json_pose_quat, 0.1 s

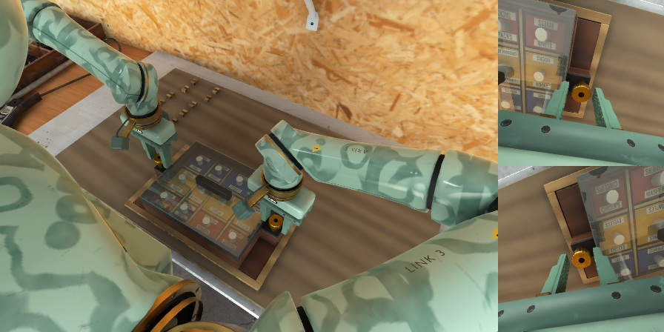R 398 -154 93, 0 0 -100, 8 100 0, 38. L 396 157 94, 0 1 -100, 2 100 1, 38. Base. Camera 114 -270 639, 53 34 -78, 54 -84 0
{"right": {"position": [0.398, -0.154, 0.093], "rotation": [0.002, 0.039, 0.999, 0.001], "gripper": 0.038}, "left": {"position": [0.396, 0.157, 0.094], "rotation": [0.000, 0.009, 1.000, 0.003], "gripper": 0.038}, "base": [0.000, 0.000, 0.000]}

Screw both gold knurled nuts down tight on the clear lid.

{"right": {"position": [0.399, -0.154, 0.094], "rotation": [0.001, -0.217, 0.976, 0.001]}, "left": {"rotation": [-0.001, -0.246, 0.969, 0.003]}, "base": [0.000, 0.000, 0.001]}
